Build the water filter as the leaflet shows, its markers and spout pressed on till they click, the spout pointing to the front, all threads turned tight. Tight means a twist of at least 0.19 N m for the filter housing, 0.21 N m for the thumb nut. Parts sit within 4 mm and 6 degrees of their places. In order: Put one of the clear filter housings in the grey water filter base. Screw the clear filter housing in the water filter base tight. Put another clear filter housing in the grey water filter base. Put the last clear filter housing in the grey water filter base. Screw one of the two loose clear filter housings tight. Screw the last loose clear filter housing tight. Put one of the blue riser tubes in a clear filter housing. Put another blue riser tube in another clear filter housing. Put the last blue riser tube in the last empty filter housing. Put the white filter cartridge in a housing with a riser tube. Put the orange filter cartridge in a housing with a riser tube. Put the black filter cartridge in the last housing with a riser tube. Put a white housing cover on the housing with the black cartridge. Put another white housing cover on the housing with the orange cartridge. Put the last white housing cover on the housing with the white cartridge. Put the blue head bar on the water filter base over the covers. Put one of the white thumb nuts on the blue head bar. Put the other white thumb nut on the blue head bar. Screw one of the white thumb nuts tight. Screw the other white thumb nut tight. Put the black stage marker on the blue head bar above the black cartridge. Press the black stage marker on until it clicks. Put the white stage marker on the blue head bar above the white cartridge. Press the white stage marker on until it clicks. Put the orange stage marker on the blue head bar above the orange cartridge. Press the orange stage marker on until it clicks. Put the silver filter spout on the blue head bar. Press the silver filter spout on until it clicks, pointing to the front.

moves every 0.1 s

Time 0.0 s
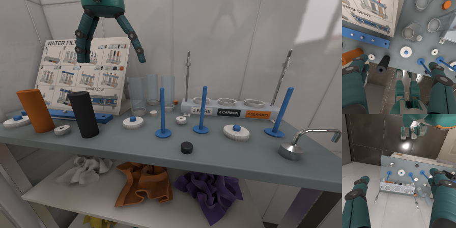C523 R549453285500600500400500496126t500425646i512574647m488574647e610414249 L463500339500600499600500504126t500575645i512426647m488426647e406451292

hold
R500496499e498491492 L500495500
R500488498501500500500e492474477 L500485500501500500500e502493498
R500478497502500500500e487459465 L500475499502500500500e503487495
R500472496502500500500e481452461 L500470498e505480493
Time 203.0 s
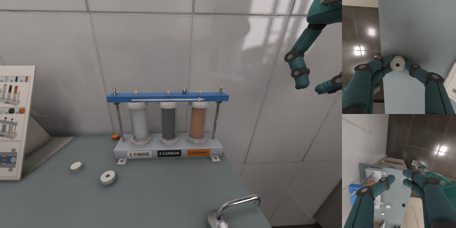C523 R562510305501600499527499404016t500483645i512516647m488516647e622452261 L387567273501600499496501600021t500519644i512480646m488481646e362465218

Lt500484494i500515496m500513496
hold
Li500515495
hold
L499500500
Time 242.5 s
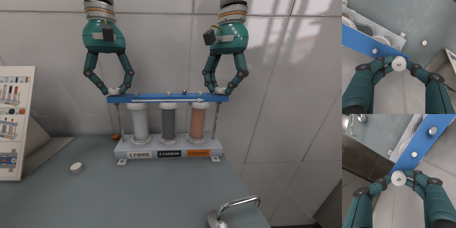C523 R535520338501600500437501578024t500477645i512519646m488518646e589469287 L462519335500600500411500455023t500522645i512481646m488482646e411467281

Ri500489496 Lt500481493
Rt500519492i500488495m500487495 Lt500480492i500514495m500513495
R499500500500502500500t500522491i500485494m500485494 L500499500500502500500t500476489i500517493m500516494
R499499500500519500500t500524489i500483493m500483493 L500500500500519500500t500474488i500519492m500518493
R499499500500541500500t500525488m500482492 L501500500500540500500t500478491i500516494m500514495
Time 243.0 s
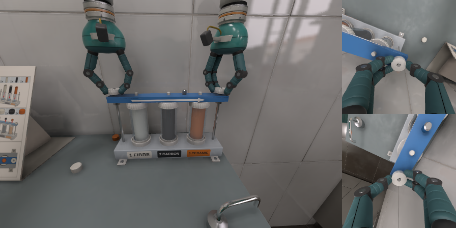C523 R535520338502600499454501589022t500479645i512518646m488518646e589469287 L462520335500600500404500474022t500521645i512482646m488482646e411467281

R499499500501553500500i500483493 L501500500500552500500t500482493i500513496m500511496
R499499500501556501500 L501500500500555500500t500479491i500515494m500513495
R500499501501555501500 L500500500500555500500t500477490i500517494m500515494
R500499501500556501500 L500500500500556500500t500474488i500519492m500517493
R500499501500555500500 L500500500500556501500t500476489i500518493
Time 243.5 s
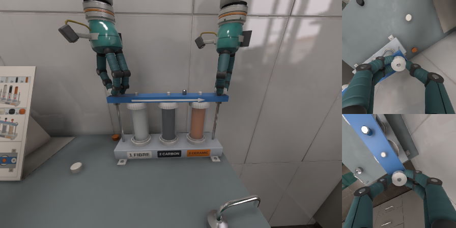C523 R535520338501600499552500586021t500479645i512518646m488518646e589469287 L462520335500600500427500568022t500521645i512482646m488482646e411468281

R500499501500556500500 L500500500500556501500t500482493i500514495m500512496
R500499501501557500500 L500500500500556501500
R500499500501557500500 L500500500500556500500
R500499500501556500500 L500500500500556500500
R500499501500555501500t500520492i500485495m500485495 L500500500500555500500
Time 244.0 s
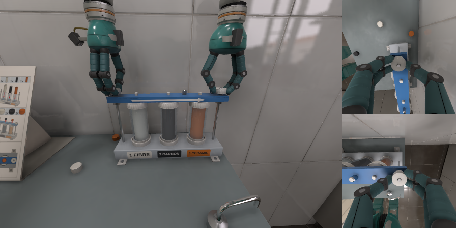C523 R535520338502600500600498499021t500479645i512518646m488518646e589469287 L462520335500600500522500598022t500521645i512482646m488482646e411468281

R500499500500556501500t500517494i500488496m500488496 L500500500500556501500
R500499500501555500500 L499500500500556500500
R500499500501555500500t500517493m500487495 L499500500500556500500
R500499500500556500500 L499500500500555500500
R500499500500556501500 L499500500501555500500t500479491i500516494m500514494
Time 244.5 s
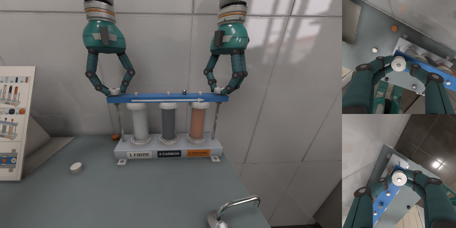C523 R535520338502600500550499413022t500479645i512518646m488518646e589469287 L462520335500600499595500531022t500521645i512482646m488482646e411468281

R500499500500556501500 L499500500500556500500t500477490i500518493m500516494
R500499500500555500500 L499500500500555500500t500474488i500519492m500518493
R500499500500556500500 L499500501500556500500m500517493
R500499500501555500500 L499500501500555500500
R500499500501555500500 L500500501501555500500
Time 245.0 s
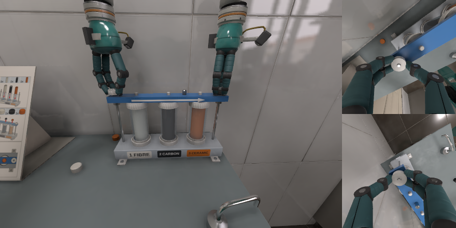C523 R535520338502600500451501413022t500479645i512518646m488518646e589469287 L462520335500600499575500434022t500521645i512482646m488482646e411468281

R500499500500556500500 L500500501501556500500
R499499500500555501500 L500500501500555500500
R499499500501555501500 L500500501500555500500
R499499500501554500500t500519492i500487495 L500500501500554500500
R499499500500537500500 L500500501500537500500
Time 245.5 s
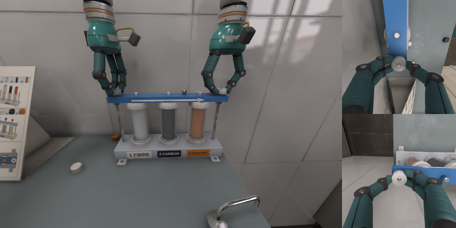C523 R535520338502600500400502493022t500479645i512518646m488518646e589469287 L462520335500600500486500401022t500521645i512482646m488482646e411468281

R499499500500515500500 L500499501500515500500
Rt500522490i500485494m500485494
R499499500500500500500t500524489i500483493m500483493
R499498500500501500500t500525488i500482493m500482493 L501500501501501500500
R499498500500518500500 L501500501501518500500
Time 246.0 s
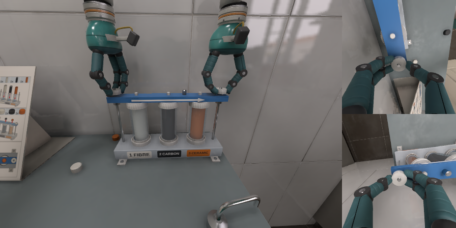C523 R535520338502600500400502504022t500479645i512518646m488518646e589469287 L462520335500600500475500403022t500521645i512482646m488482646e411468281

R499498500500538500500t500522490i500485494m500485494 L500500501500539500500t500478491i500516494m500514495
R499497500500533500500t500509497i500494498m500493498 L500500501500533500500t500490497i500507498m500506498
R499497500500513500500t500499500i500501500m500501500 Lt500501500i500499500m500499500
R499498500500485500500t500498500i500502500m500502500 L501500500500485500500t500502500i500498500m500498500
R499498500499461500500t500497500i500503500m500503500 L500500500500461499500t500503500i500497500m500497500
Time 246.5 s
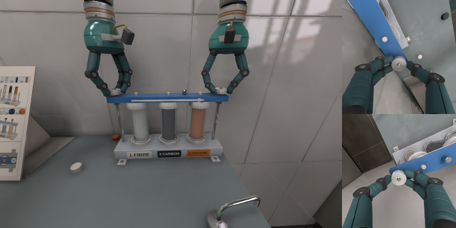C523 R535519338502600500402502521027t500476646i512520646m488520646e589469287 L462520335500600500459500409026t500524646i512480646m488480646e411468281

R500499500499450500500t500497500i500504500m500504500 L500500500500450499500t500503500i500496500m500496500
R500501500499448500500 L500500500500447500500
R501501500500447500500 L501500500500447500500i500497500m500497500
R501501500500447500500i500502500m500503500 L501500500500447500500i500497500m500497500
R500500500500446500500i500502500 L500500500500447500500t500501500
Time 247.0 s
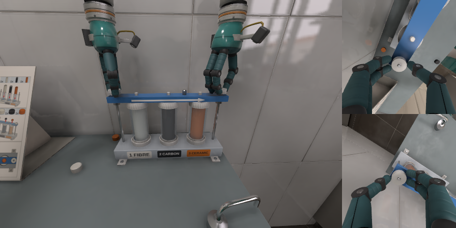C523 R535519338501600499428501431033t500474646i512524646m488524646e589469287 L462520335500600500553500415033t500526646i512476646m488476646e411468281

R500500500499447500500 L500500500500447500500
R500500500499447500500m500502500 L500499500501447499500
R500500500500447500500i500501500 L500499500501447499500
R500499500500448500500 L500500500500448500500
R500499500500446500500t500499500 L500500500499447500500m500499501
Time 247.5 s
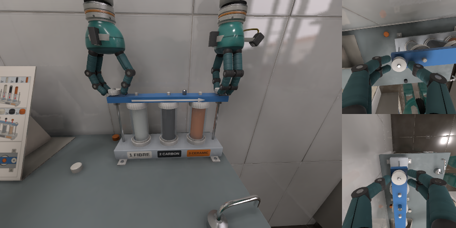C523 R535519338501600499518499402035t500474646i512525646m488526646e588469287 L462520335500600500600500497035t500527646i512475646m488475646e411468281

R500500500500447500500 L500500500500447500500
R500500500500447500500 L500500500500447500500
R500500500500447500500 L500499500500447499500
R500500500500447500500 L500499500500447499500
R500500500500447500500 L500500500500447500500
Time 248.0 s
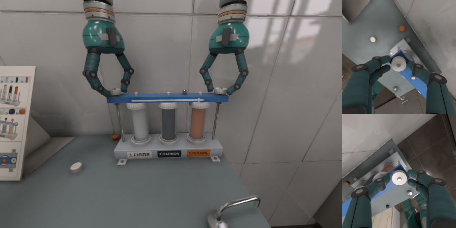C523 R535519338501600499592498461036t500473646i512526646m488526646e588469287 L462520335501600500558500582036t500527646i512475646m488474647e411468281

R500500500500447500500 L500500500500447500500
R500500500500446500500 L500500500500447500500
R500500500500447500500t500503500i500498500m500498500 L500500500500447500500t500497500i500502501m500503500
R500500500499448500500t500505500i500496500m500490500 L500500500500447500500t500495500i500504501m500506500
R500500500499447499500t500505500m500495500 L500500500500447500500t500495500
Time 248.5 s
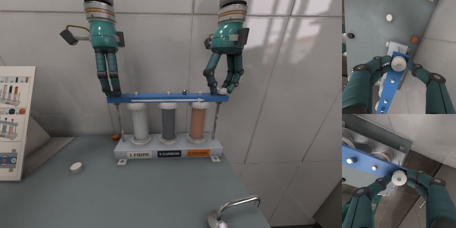C523 R535520338501600499583499556030t500476646i512524646m488522647e588469287 L462520335500600500463500593030t500524646i512476647m488477647e411468281

R500499500500447500500t500505500i500496500m500495500 L500500500500447499500t500495500i500506500m500506500
R500499500500449500500t500502500i500496500m500499500 L500500500500449499500t500499500i500506500m500506500
R501500500500465500500t500500499i500496501 L499500499500466500500t500494498i500505498m500504498
R501500500500487500500i500496500 Lt500484494i500511496m500511496
R500500500500516500500t500509498i500496499m500495499 L500500500500516500500t500474488i500516493m500517492
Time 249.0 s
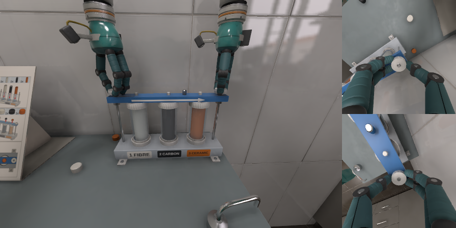C523 R535519338502600499539500592026t500476645i512519647m488520647e589469287 L462520335500600500419500558023t500521645i512481646m488481646e411468281

R500500500500541500500t500519494i500490496m500487496 L500499500500541500500t500474487i500517492m500519492
R500500500500553500500t500521492i500489495m500486495 L500499500500553500500t500474487i500519492m500520492
R500500500501556500500t500520492i500487495m500485495 L501499500500556501500t500474488i500519493
R501500500501556500500t500522490i500486494m500483493 L501499499500556501500
R501500500500556500500i500485494 L500499499500556500500
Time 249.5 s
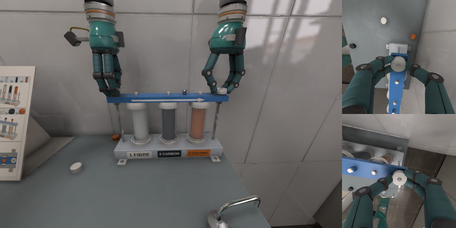C523 R535520338502600499598499519022t500479645i512518646m488519646e589469287 L462520335500600500503500600021t500520645i512482646m488482646e411468281

R501499500500557500500t500519492i500487495m500485494 L500499499500556500500
R500499500501557500500t500522491i500486495m500484494 L500499499500556501500
R500499499501556500500t500518493i500489496m500487495 L500499499500556501500
R500499499500556500500 L499499499500556500500
R500499499500555500500 L499499500500556500500
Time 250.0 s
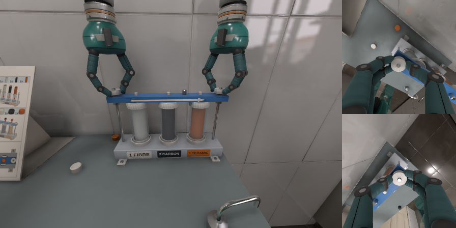C523 R535520338502600499565498424022t500479645i512518646m488519646e588469287 L462520335500600500588500548021t500520645i512482646m488482646e411468281

R500499499500556500500m500486495 L499499500501556500500
R500499499501556500500t500519492i500487495 L499499500501556500500
R499499499500555500500t500522491i500485495m500483494 L499499500500555500500
R499499499500547500500t500524489i500484493m500481492 L499499500500547500500
R499499499500536500500t500525488i500483493m500480492 L499499501500535500500
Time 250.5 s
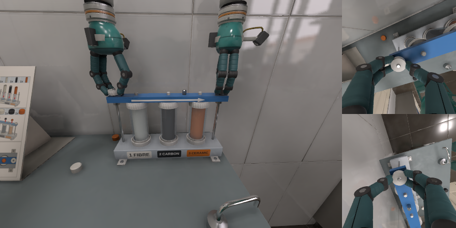C523 R535520338502600499477499403022t500479645i512518646m488519646e588469287 L462520335500600500590500456021t500520645i512482646m488482646e411468281

R499499499500529500500 L499499501500528500500
R499499500500527500500 L499498501501526500500
R499499500500518500500 L499498501501518500500
R499499499501507500500 L499499501500507500500
hold
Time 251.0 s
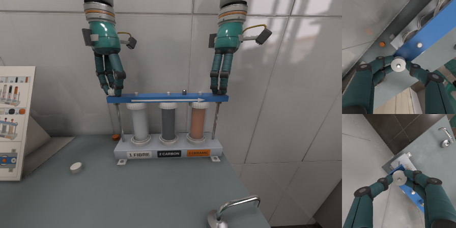C523 R535520338502600500448500415021t500480645i512518646m488518646e589469287 L462520335500600500572500430021t500520645i512482646m488482646e411468281

R499499500
R499499500500501500500 L499498501501500500500
R499499500500510500500 L499498501501509500500
R499499500500520500500 L499498501500519500500
R499499500500526500500 L499498501500525500500
